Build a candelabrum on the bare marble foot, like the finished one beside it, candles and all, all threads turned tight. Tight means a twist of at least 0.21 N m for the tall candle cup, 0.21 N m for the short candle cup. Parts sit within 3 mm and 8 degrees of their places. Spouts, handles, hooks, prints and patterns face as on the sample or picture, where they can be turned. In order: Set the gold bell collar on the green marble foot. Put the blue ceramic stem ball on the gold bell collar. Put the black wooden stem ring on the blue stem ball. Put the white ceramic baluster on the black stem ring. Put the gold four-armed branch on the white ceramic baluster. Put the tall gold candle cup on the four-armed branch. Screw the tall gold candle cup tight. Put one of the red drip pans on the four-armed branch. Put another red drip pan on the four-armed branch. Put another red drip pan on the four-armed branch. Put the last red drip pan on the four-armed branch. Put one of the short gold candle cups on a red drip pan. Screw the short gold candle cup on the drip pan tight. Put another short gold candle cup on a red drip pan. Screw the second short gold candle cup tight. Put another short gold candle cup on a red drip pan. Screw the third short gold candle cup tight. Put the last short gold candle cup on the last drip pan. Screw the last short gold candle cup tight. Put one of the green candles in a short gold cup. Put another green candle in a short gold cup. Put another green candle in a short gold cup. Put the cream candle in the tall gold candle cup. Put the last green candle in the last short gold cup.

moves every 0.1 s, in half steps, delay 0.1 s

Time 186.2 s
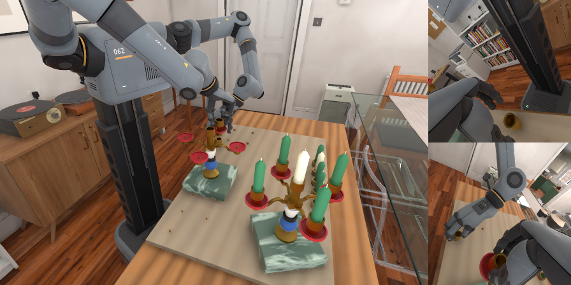C531 R498584427495600501578504562027t516524624i525568625m506568625r486542557e421484373 L499617464500600500595500533061t517492624i527414624m506414624r487460566e520522541

R498500496502410495500m500503500r500498506
R500500496502400495500m500501500r500498506
R502498499503398496500r500499505
R501498502504398498500e558540526
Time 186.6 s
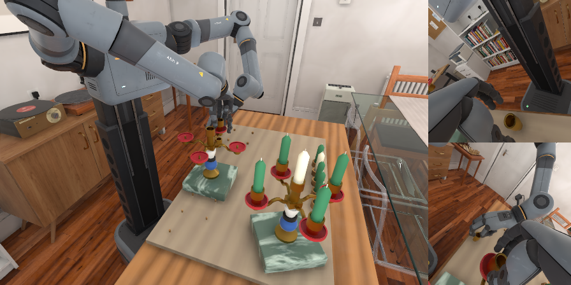C531 R497584426499600499527501596034t517522624i526572625m506572625r487540563e425499365 L498617464500600500595500533061t517492624i527414624m506414624r487460566e520522541

R500498500502398499500
R500498500502398499500
R500500500500398500500t500501500r500500501
R500500500498398501500
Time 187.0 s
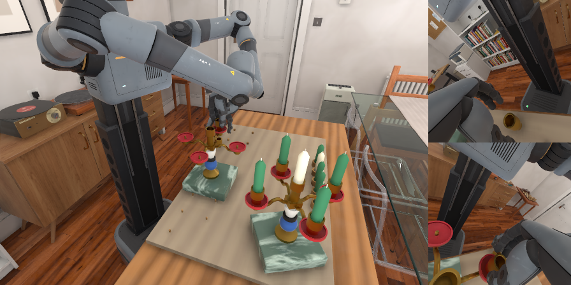C531 R498584426500600501452499588034t517521624i526572625m506572625r487540566e438507373 L499617464500600500595500533061t517492624i527414624m506414624r487460566e520522541

R502500499498398501500
R503500501499398498500
R501500502499398498500e533484569
R500498500497398499500
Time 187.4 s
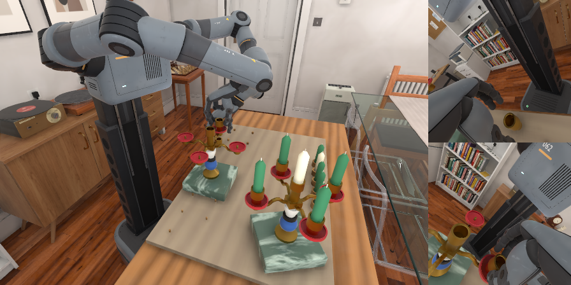C531 R498584426500600502404500529033t517522624i526572625m506572625r487540567e449510387 L499617464500600500595500533061t517492624i527414624m506414624r487460566e520522541

R499498498497398499500
R502500499499396498500
R502500499499396498500
R500500500499398498500
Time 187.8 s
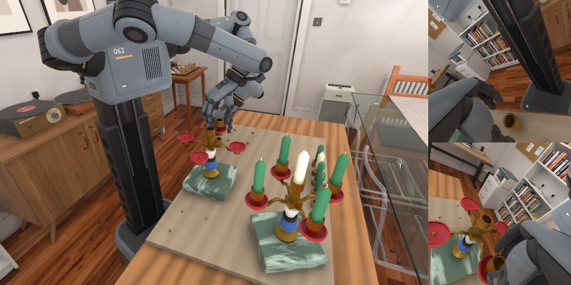C531 R498584426500600501411500454033t517522624i526572625m506572625r487540567e452504397 L499617464500600500595500533061t517492624i527414624m506414624r487460566e520522541

R500498500499398498500
R500498500499398498500e476448501
R500500500500400500500
R499500498500400500500
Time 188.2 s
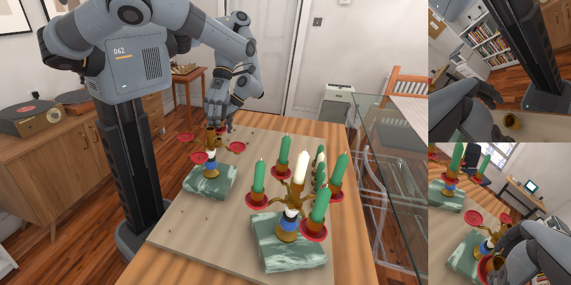C531 R498584426500600501469501405034t517522624i526572625m506572625r487540567e448495399 L499617464500600500595500533061t517492624i527414624m506414624r487460566e520522541

R499500498502398499500
R499500498502398499500
R497500499500400500500t499501499e450470451
R497500499500400500500
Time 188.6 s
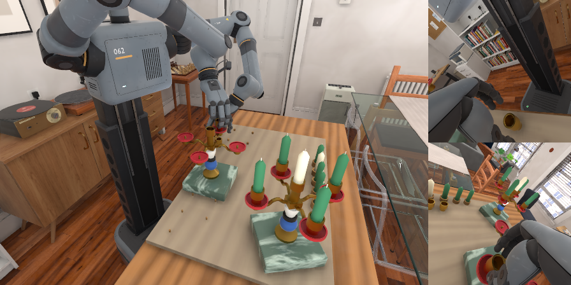C531 R499584426500600501545501411034t517522624i526572625m506572625r487540567e440487391 L499617464500600500595500533061t517492624i527414624m506414624r487460566e520522541

R500500500502398499500
R500500500502398499500e439504430
R499500498502406499500
R499500498502442499500t500499501
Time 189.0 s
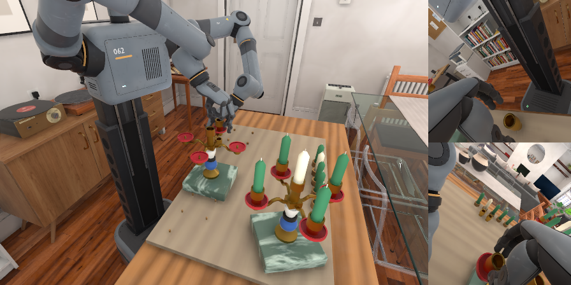C531 R498584426500600500595500468033t516523623i526572625m506572625r487540567e428485378 L499617464500600500595500533061t517492624i527414624m506414624r487460566e520522541

hold
hold
hold
hold
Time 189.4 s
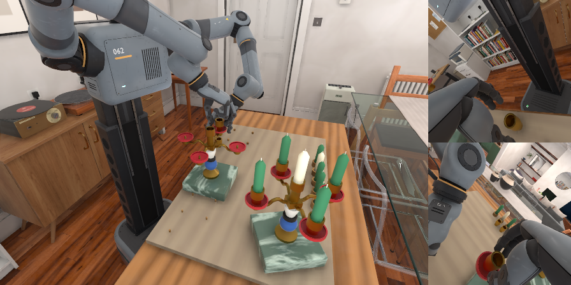C531 R498584426500600500600500493034t516522624i526572625m506572625r487540567e424486373 L499617464500600500595500533061t517492624i527414624m506414624r487460566e520522541

hold
R498500496
hold
hold
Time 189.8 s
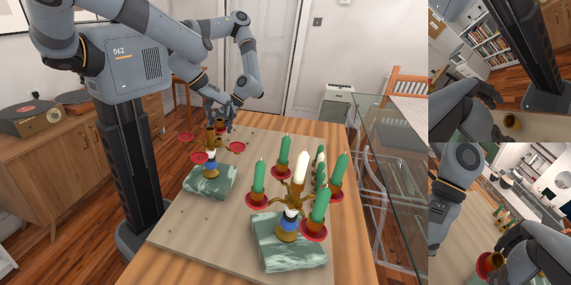C531 R498584426500600500600500493034t516522624i526572625m506572625r487540567e424486373 L499617464500600500595500533061t517492624i527414624m506414624r487460566e520522541

R500500500
hold
hold
R500502500t501506500i500495500m500495500
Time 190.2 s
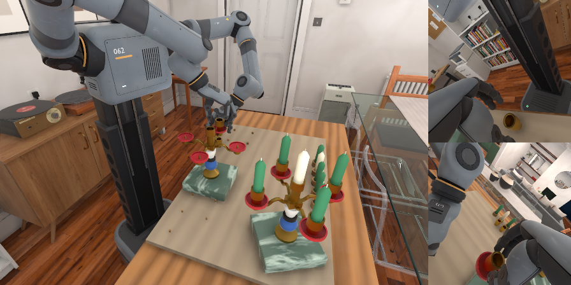C531 R498584426500600500600500493034t516522624i526572625m506572625r487540567e423486372 L499617464500600500595500533061t517492624i527414624m506414624r487460566e520522541

R499502503500506500500
R500502504500522500500t500506500i499495500m500494500
R501500502500542500500t500503499i500498499m500498499
R501500502498568501500t501512497i500494499m500495498r500500498e541488549
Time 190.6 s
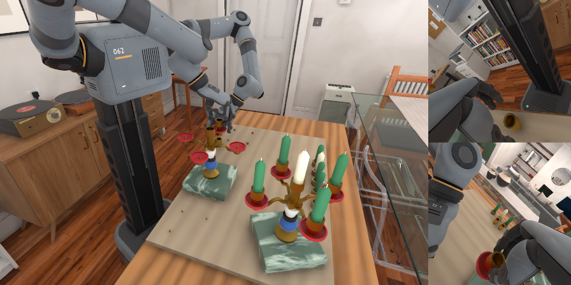C531 R498584426500600500599500485025t517526624i525568625m506567625r487540567e425486374 L499617464500600500595500533061t517492624i527414624m506414624r487460566e520522541

R503500501498590501500t503521493i499490497m500492496r500500497
R503500501498600501500t504522493
R504498498498602501500i499489497m500494498r500500497
R505498497498604501500t505520494m500495499r500500497e553518560
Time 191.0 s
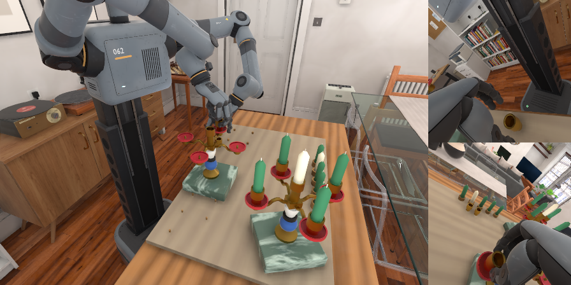C531 R498584426500600501572501431020t515528623i525567624m506562623r487540564e435485385 L498617464500600500595500533061t517492624i527414624m506414624r487460566e520522541

R505498497498604501500t505518495i499490498m500496499r500500497
R504498495497604499500t505517495i499492498m500498499r500500497
R506498495497604499500t505515496i499494498m500499499r500500497
R505498493500602500500t505512497i500495499m500501500
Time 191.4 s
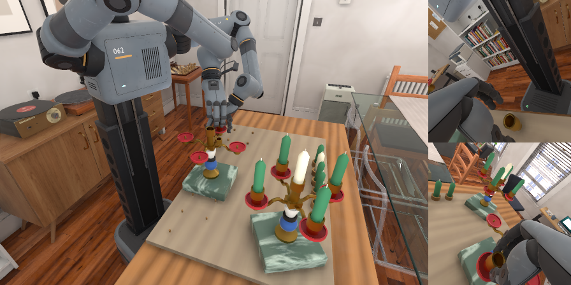C531 R498584426500600501502501400020t515527623i525566625m506562623r487540561e446491396 L498617464500600500595500533061t517492624i527414624m506414624r487460566e520522541

R505498493500602500500t505510498i500496499r500501498
R503500492498604501500r500501498
R503500492498604501500t505509498e512542494
R500500491500602500500i500497499r500501499
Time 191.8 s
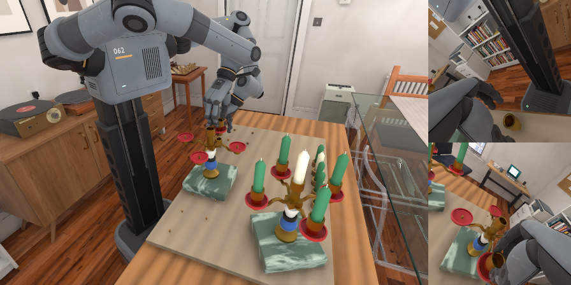C531 R498584427500600500432500427021t515527624i525566625m506563623r487541558e452502399 L499617465500600500595500533061t517492624i527414624m506414624r487460566e520522541

R500500491500602500500
R500498491500604500500t505511498i500496499r500502499
R498500492500604500500t505514497i499495499m500498500
R496500493500604500500t505515497e472508440
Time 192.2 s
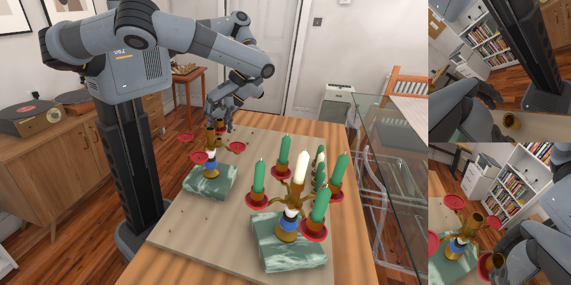C531 R498584427500600500400500495022t516526624i525566624m506563623r487542557e452509393 L499617465500600500595500533061t517492624i527414624m506414624r487460566e520522541

R495500494500604500500t505514497m500498499
R495500494500604500500t505513497
R493500495500602500500t505511497i500496499m500499499
R491500496501604502500t505510498m500499500
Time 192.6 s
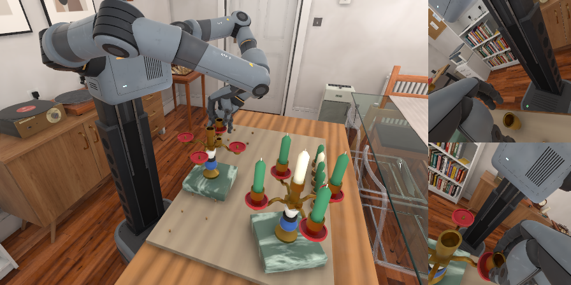C531 R499584427500600500425500566021t516527624i525566625m506563623r486543556e445510380 L499617464500600500595500533061t517492624i527414624m506414624r487460566e520522541

R492500497503604501500t505509498
R492500497500604500500t505510498e428466447
R491500500500602500500
R492500502500604500500
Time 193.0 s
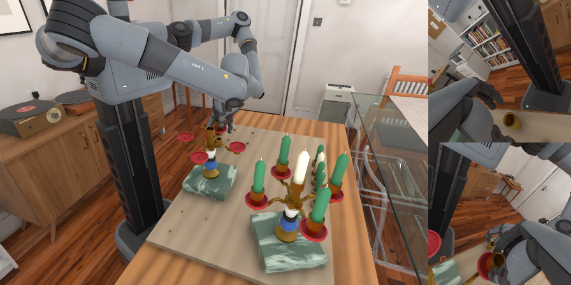C531 R499584426499600500493500600022t517527624i525567625m506564624r486543556e431506367 L499617464500600500595500533061t517492624i527414624m506414624r487460566e520522541

R493500504500604500500
R493500504500602500500
R494500505500596500500
R494500505499560498500
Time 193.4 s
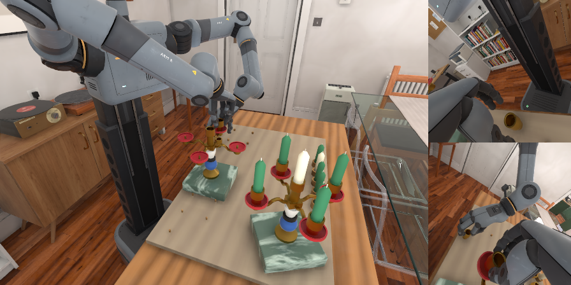C531 R499584426499600500565501576021t517527624i525567625m506564624r486543556e421492367 L499617464500600500595500533061t517492624i527414624m506414624r487460566e520522540

R496500506499522498500
R496500506
hold
R496500506500498500500t503507498i500497499
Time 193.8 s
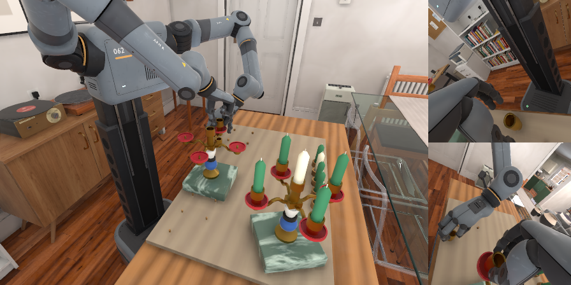C531 R498584426500600500583500555022t517527624i525567625m506563624r486543556e421483373 L499617464500600500595500533061t517492624i527414624m506414624r487460566e520522540

R497498504t501502500i500499500m500499500
R498498501t500499500i500501500m500501500
R498498501500498500500t500499500i500501500m500502500
R498498501500494500500t500498500i500502500m500503500
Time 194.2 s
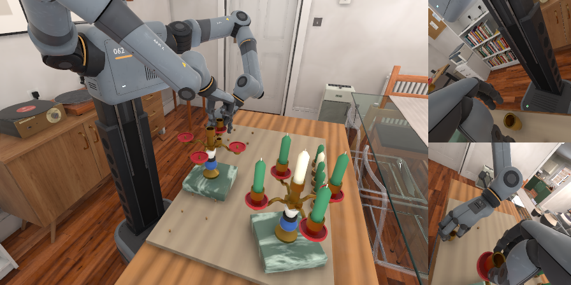C531 R499584426499600500583500556023t517526624i525568625m506564624r486543556e421483373 L499617464500600500595500533061t517492624i527414624m506414624r487460566e520522541

R497500499500478500500t500498500i500502500m500503500
R499500498500458500500t500496500i500504500m500504500
R499500498500432500500i500502500m500503500
R499500498502410499500m500503500r500499501
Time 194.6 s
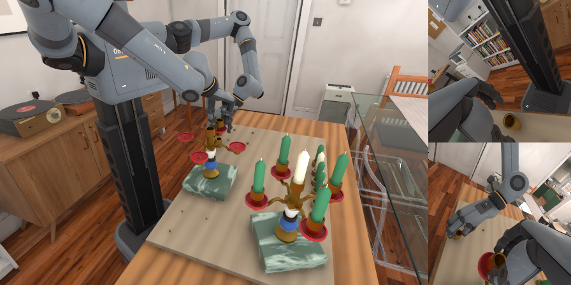C531 R498584426499600500572501569029t517523624i526570625m506568624r486543556e420489368 L498617464500600500595500533061t517492624i527414624m506414624r487460566e520522541

R501500497502400499500t500499500r500499505e538574487
R500500500502398499500r500497506
R499500503502398499500m500501501r500498506
R498500501500398500500t500501500r500499505
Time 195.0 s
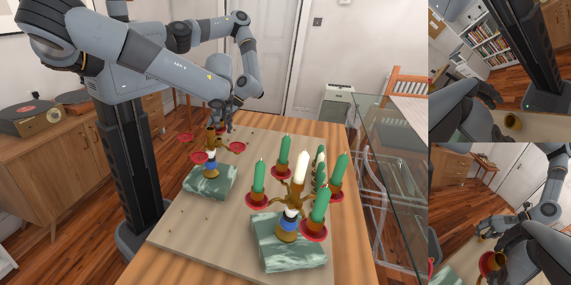C531 R498584425500600500508500600033t517521624i526571625m506571624r487542560e427504365 L499617464500600500595500533061t517492624i527414624m506414624r487460566e520522541

R500500500500400500500
R500500500500400500500r500500503e565514566
R499500498498398501500
R500500500497398499500
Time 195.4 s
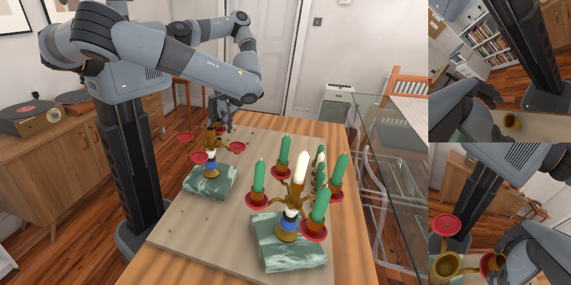C531 R498584425500600501437499578033t517522624i526571625m506571625r487540565e441511375 L499617464500600500595500533061t517492624i527414624m506414624r487460566e520522541

R501500502497400499500
R500498500497400499500
R499498498498398501500e524478560
R499500498499398498500
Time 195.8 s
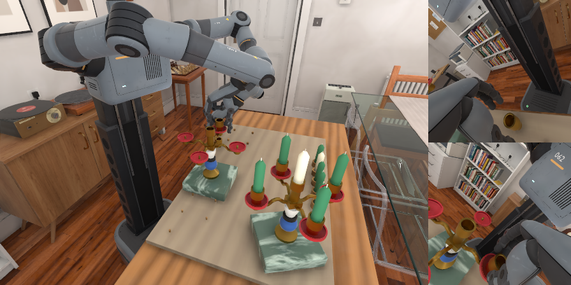C531 R498584425500600501401500512033t517522624i526571625m506571625r487540566e451511389 L499617464500600500595500533061t517492624i527414624m506414624r487460566e520522541

R500500500499398498500
R500500500499398498500
R500500500499398498500
R500498500500400500500e485450510
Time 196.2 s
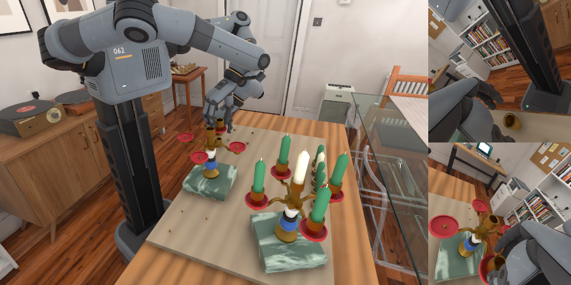C531 R498584425500600501421501439033t517522624i526571625m506571625r487540566e452504397 L499617464500600500595500533061t517492624i527414624m506414624r487460566e520522541

R500498500500400500500
R499500498500400500500
R497500499500400500500
R498500501500400500500t500501499
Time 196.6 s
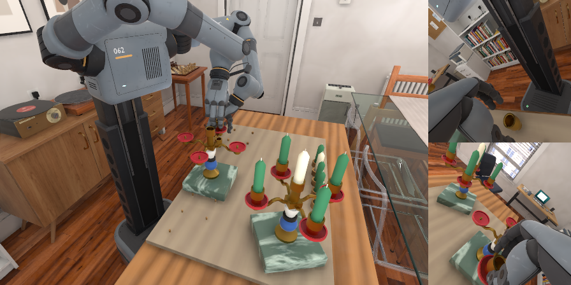C531 R499584425499600501485501401033t517521624i526571625m506571625r487540566e448494397 L499617464500600500595500533061t517492624i527414624m506414624r487460566e520522541

R498500501502400499500
R497500499502400499500e449468452
R497498499502400499500t499501500
R498498501502400499500
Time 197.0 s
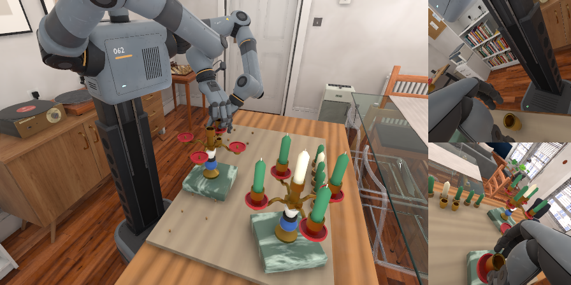C531 R498584426500600500558501419033t517522623i526571625m506571625r487540566e438487388 L499617464500600500595500533061t517492624i527414624m506414624r487460566e520522541

R498500501502400499500
R499500498502408499500t500499500e444508439
R499500498502444499500
R502500499500480500500
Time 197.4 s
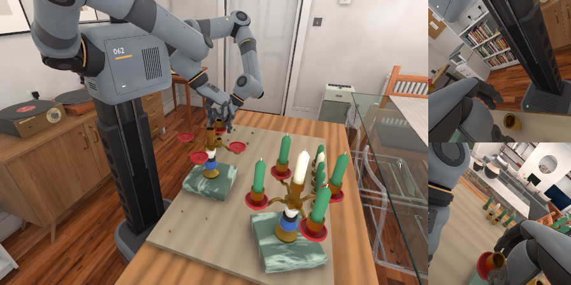C531 R498584426500600500598500480032t516523623i526571625m506571625r487540566e426486374 L499617464500600500595500533061t517492624i527414624m506414624r487460566e520522541

hold
hold
hold
hold
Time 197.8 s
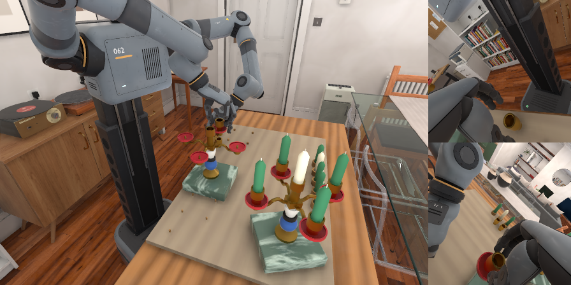C531 R498584426500600500599500489033t516522623i526571625m506571625r487540566e425487373 L499617464500600500595500533061t517492624i527414624m506414624r487460566e520522541

R497502499502504499500t500505500i500495500m500495500
R498502501502508499500
R500502500500522500500i500495500m500494500
R500500500499542503500t500504500i500500499
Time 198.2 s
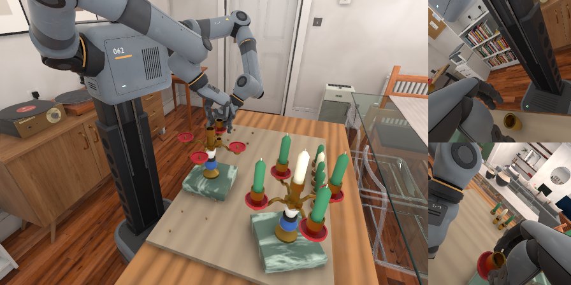C531 R498584426500600501599500486027t516525623i525569625m506568625r487540566e425487373 L498617464500600500595500533061t517492624i527414624m506414624r487460566e520522541

R500500500499568503500t501506499i500496499m500497499r500500499
R502500499498590501500t502511497i499493498m500495497r500500497
R502498499497600499500t502513496i499492498e558502569
R504498498497602499500t503514496m500496498r500500497
